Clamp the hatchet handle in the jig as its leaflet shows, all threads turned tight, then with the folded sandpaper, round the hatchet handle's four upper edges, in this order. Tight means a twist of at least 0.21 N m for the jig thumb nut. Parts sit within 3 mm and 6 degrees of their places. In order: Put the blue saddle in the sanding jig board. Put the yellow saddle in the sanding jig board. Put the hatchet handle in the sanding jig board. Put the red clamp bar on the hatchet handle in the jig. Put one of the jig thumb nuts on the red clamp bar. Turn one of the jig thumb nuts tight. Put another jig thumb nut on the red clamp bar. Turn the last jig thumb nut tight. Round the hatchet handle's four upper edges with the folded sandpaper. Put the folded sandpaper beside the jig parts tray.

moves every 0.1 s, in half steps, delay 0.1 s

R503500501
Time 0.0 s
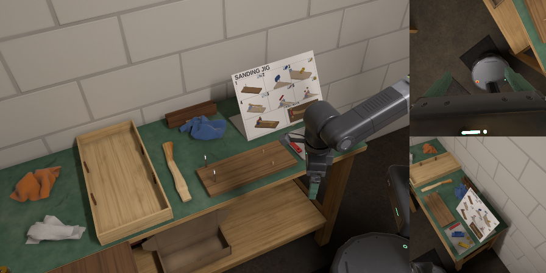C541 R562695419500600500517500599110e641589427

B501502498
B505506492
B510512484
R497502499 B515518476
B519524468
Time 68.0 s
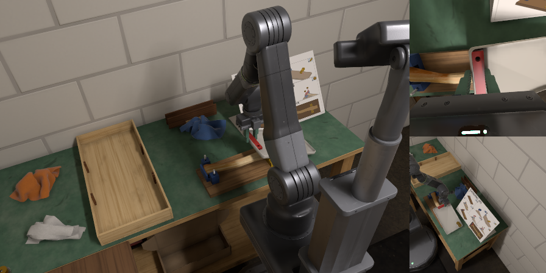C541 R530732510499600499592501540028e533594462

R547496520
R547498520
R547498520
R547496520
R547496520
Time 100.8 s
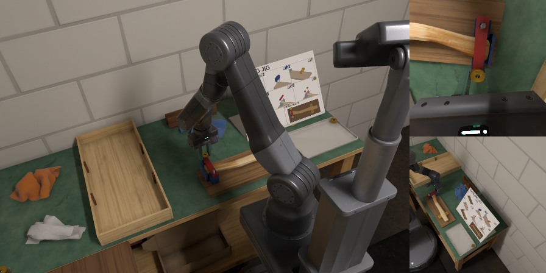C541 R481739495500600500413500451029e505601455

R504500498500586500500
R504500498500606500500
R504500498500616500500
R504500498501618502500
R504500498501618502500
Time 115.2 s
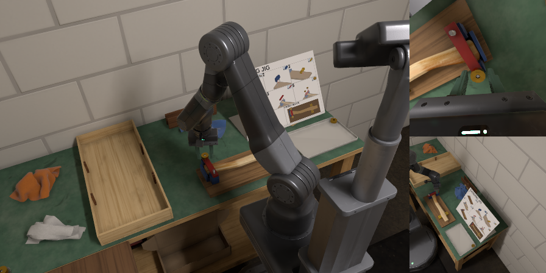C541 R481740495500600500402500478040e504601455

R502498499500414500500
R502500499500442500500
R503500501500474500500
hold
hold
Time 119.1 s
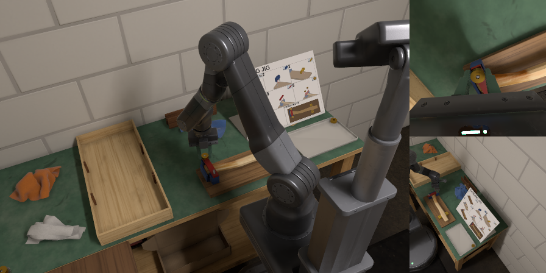C541 R481740495500600501599500485029e504601455

R503498496499618503500
R501498497499618503500
R501498497501618502500
R501498497501618502500
R499500498501618502500
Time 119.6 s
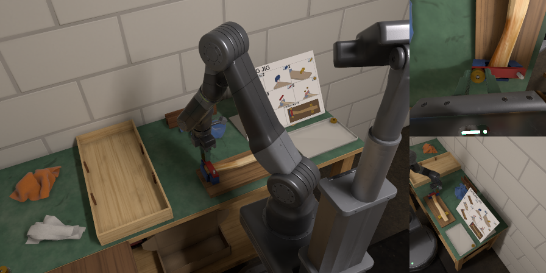C541 R481740495501600500530500405029e504601455

R500500500501606502500
R500500500501586502500
R500500500501558502500
R500498500501526502500
hold
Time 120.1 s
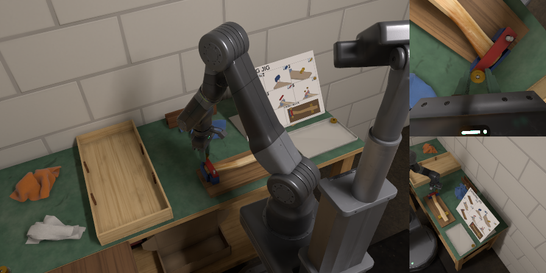C541 R481740495500600500454500411029e504601455

hold
R501498502501498502511
hold
hold
hold
R502500499501496502500
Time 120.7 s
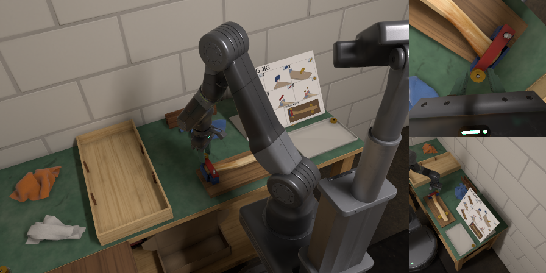C541 R481740495500600500454500411040e504601455

R502500499500474500500
R502500499500444500500
R502500499500414500500
R502500499502394499500
R502498499500384500500
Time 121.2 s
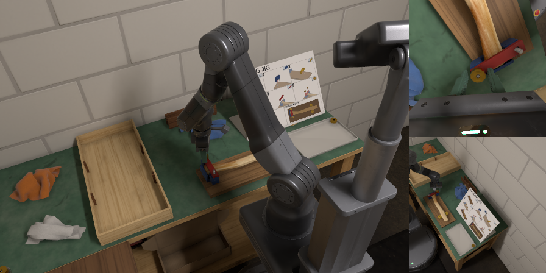C541 R481740495500600501513501401040e504601455

R504498498500382500500
R502500499500382500500
R502500499500382500500
R502500499500382500500
R504498498500382500500
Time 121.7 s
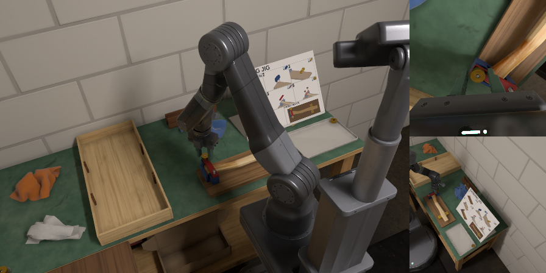C541 R481740495500600500595500468040e504601455

R502498499500382500500
R503500501500382500500
R503500501500382500500
R502500499500382500500
R502498499502382499500
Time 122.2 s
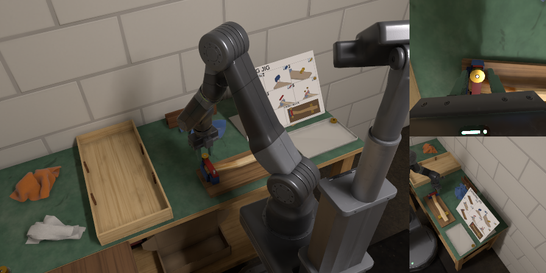C541 R481740495500600500570500571040e504601455

R502498499502382499500
R504500498500382500500
R502500499500382500500
R502500499500382500500
R502498499502382499500
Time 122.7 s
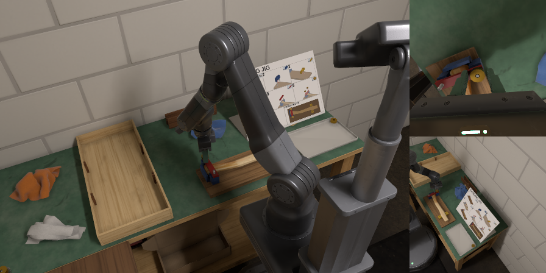C541 R481740495500600500467500594040e504601455

R502498499502382499500
R502500499500382500500
R503500501500382500500
R504500500500382500500
R504498498500382500500
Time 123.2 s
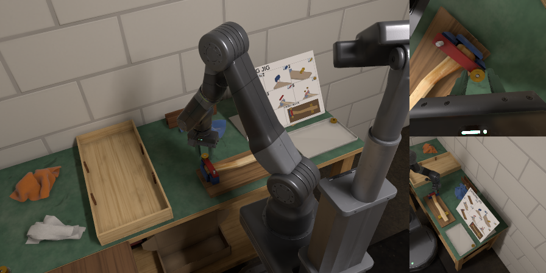C541 R481740495500600500401500511040e504601455

R502498499500386500500
R502500499500402500500
R502500499500426500500
R502500499500460500500
R502498499501486502500
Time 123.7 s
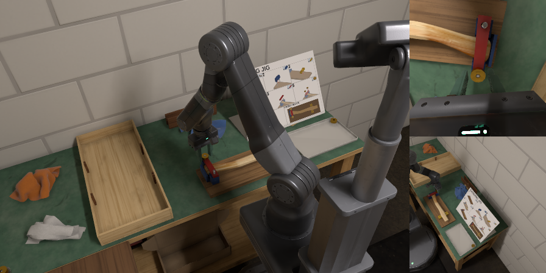C541 R481740495500600500421500438040e504601455

hold
hold
R502500499500502500460
hold
hold
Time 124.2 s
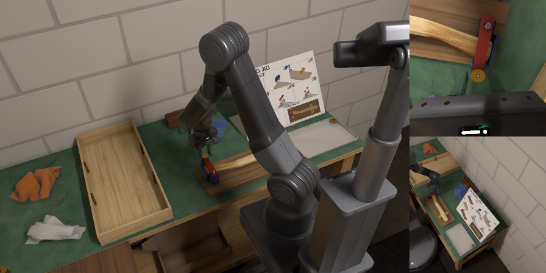C541 R481740495500600500422500438040e504601455

hold
hold
hold
R504500498500504500500
R504500498500526500500
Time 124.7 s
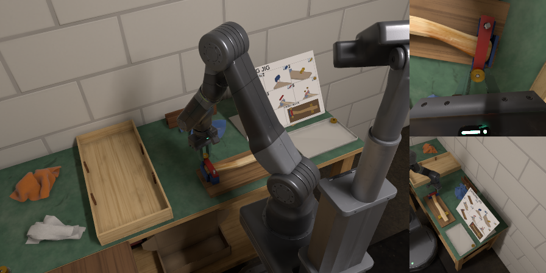C541 R481740495500600500421500439027e504601455

R504500498500554500500
R504500498500584500500
R504500498500608500500
R504500498500616500500
R502500499500618500500
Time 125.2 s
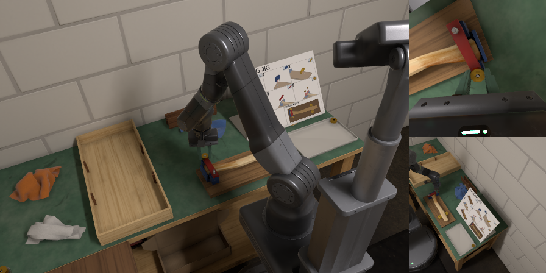C541 R481740495500600501401500515027e504601455

R502500499500618500500
R502500499501618502500
R502500499501618502500
R502500499501618502500
R502500499501618502500
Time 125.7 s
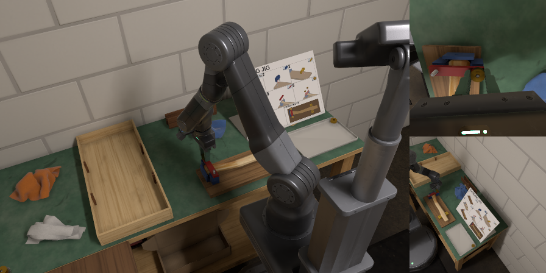C541 R481740495500600500470500595027e504601455

R502500499501618502500
R502500499501618502500
R503500501501618502500
R503500501501618502500
R503500501501620502500
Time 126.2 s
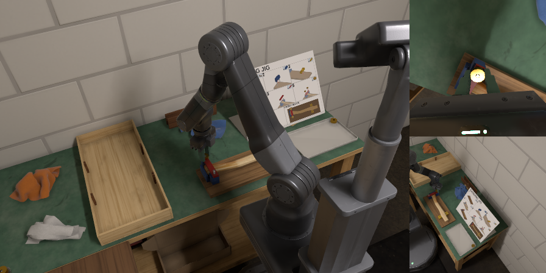C541 R481740495500600500573500569027e504601455

R503500501501620502500
R503500501501618502500
R503500501503618501500
R503500501503618501500
R503500501501618502500
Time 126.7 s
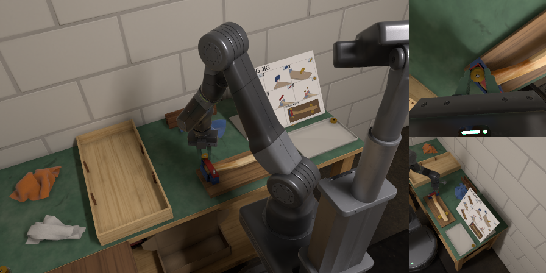C541 R481740495500600500593500464027e504601455

R503500501501618502500
R503500501501618502500
R503500501501618502500
R503500501501618502500
R504500500501614502500
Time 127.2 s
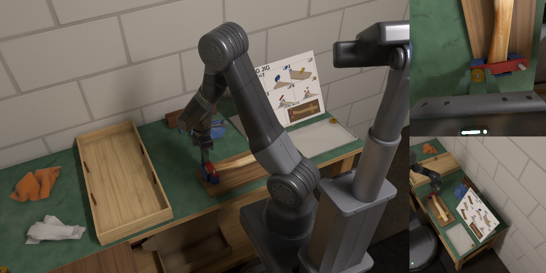C541 R481740495500600500509500400027e504601455

R504500500500598500500
R504500500500578500500
R504500500500544500500
hold
hold
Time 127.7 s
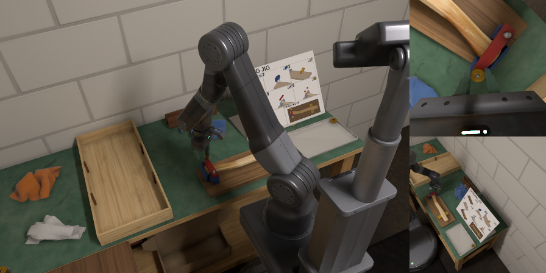C541 R481741495500600500453500412027e504601455

R502500499500500500500
hold
hold
hold
R502500499500500500513
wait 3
R503498501500498500500
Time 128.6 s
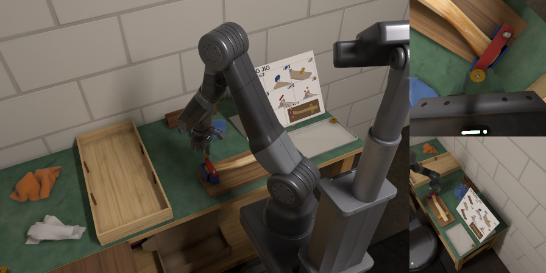C541 R481741495500600500453500412040e504601455

R504498500500478500500
R504500500500450500500
R504500498500420500500
R502500499500396500500
R502498499501384502500
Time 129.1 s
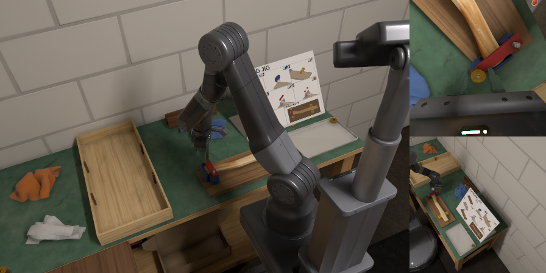C541 R481741495500600500497500400040e504601455

R502498499501382502500
R504500498502382499500
R502500499502382499500
R502500499500382500500
R503498501500382500500
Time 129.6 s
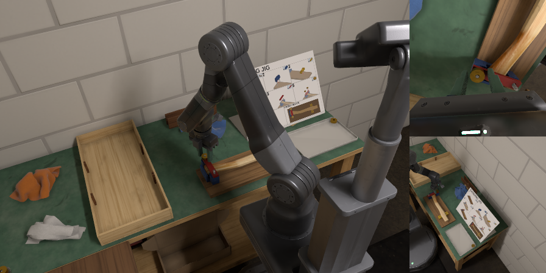C541 R481741495500600501588501453040e504601455

R503498501500382500500
R502500499500382500500
R502500499502382499500
R502500499502384499500
R502498499499408498500
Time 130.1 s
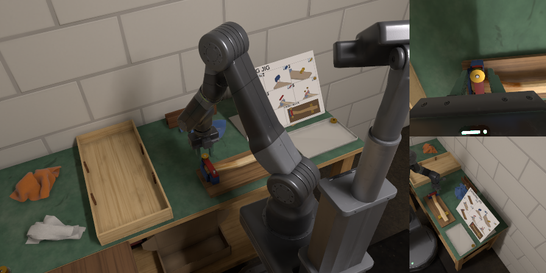C541 R481741495499600501581500559040e504601455

R502498499499440498500
R504500498500470500500
R504500498500490500500
hold
hold
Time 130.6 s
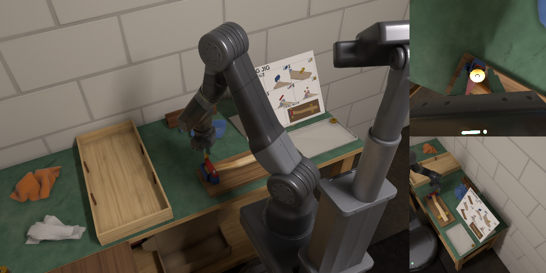C541 R481740495500600500552500585040e504601455

R502500499501500502483
hold
R502498499500500500500
hold
hold
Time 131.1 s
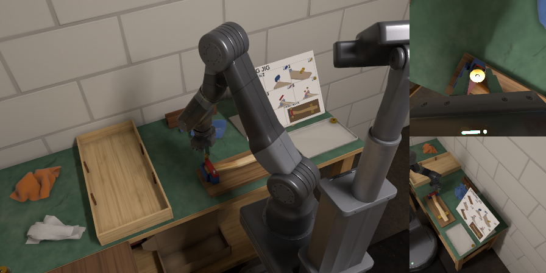C541 R481740495500600500552500585028e504601455

hold
R502500499500502500500
R502500499500522500495
R502500499500550500500
R502500499500580500500
R502500499500604500500
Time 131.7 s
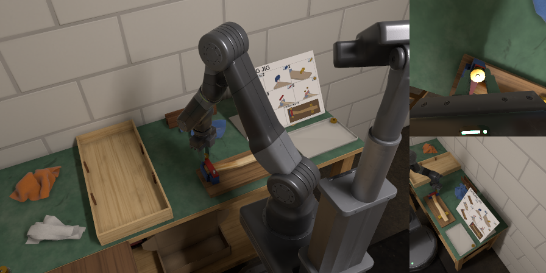C541 R481740495500600500572500569027e504601455

R502500499501614502500
R503500501501616502500
R502500499501618502500
R502500499499618503500
R502500499499596503500
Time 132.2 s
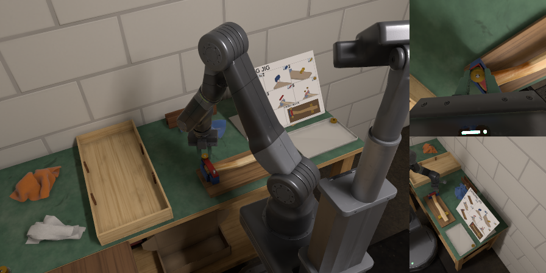C541 R481741495500600501595500469027e504601455

R502500499501568502500
R502500499500554500500
R502500499501552502500
R504500500501552502500
R504500500500552500500
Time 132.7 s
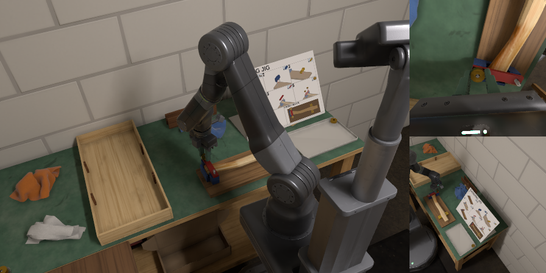C541 R481741495500600500560500420027e504601455

R504500498500552500500
R502500499500554500500
R502500499500554500500
R502500499500552500500
R502500499501552502500
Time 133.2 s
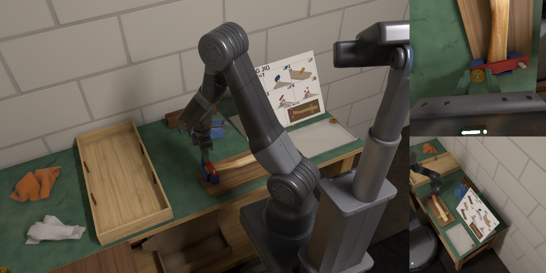C541 R481741495500600500516500401030e504601455

R502500499501552502500
R504500500500550500500
R502500499500546500500
R502500499500530500500
hold
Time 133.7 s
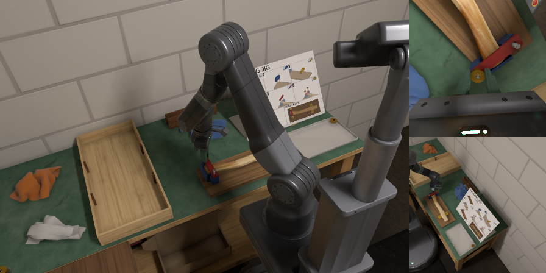C541 R481741495500600500471500404028e504601455

hold
R502500499500502500516
hold
hold
hold
hold
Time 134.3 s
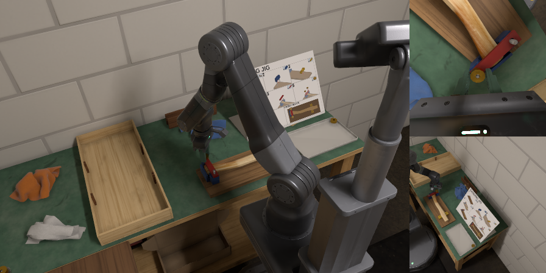C541 R481741495500600500469500405044e504601455

hold
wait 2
R503498501501470502494
R503498501500442500500
R502500499500432500500
R502500499500436500500
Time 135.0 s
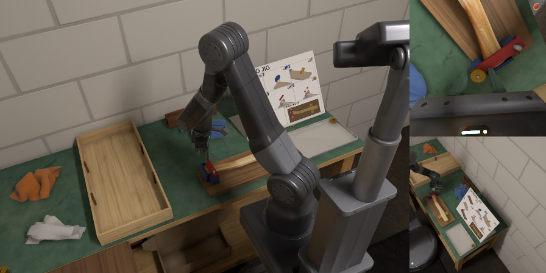C541 R481741495500600500496500400038e504601456

R504500498500460500500
hold
hold
R502498499
R502498499500500500484
hold
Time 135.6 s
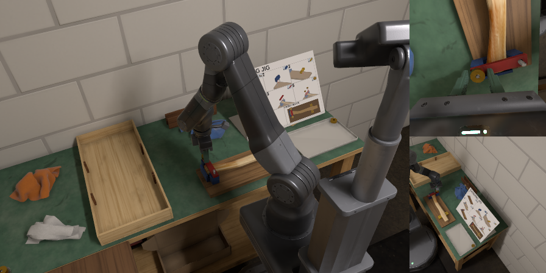C541 R481741495500600500521500402038e504601455

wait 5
R502500499501500502492
hold
hold
R502500499500504500500
R502500499500518500500
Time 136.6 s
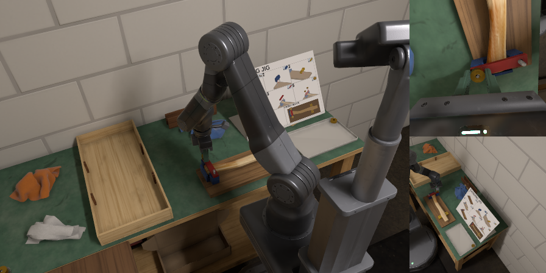C541 R481741495500600500521500402029e504601455

R502500499500534500500
R502500499500542500500
R502500499500542500500
R504500498500542500500
R504500500500542500504
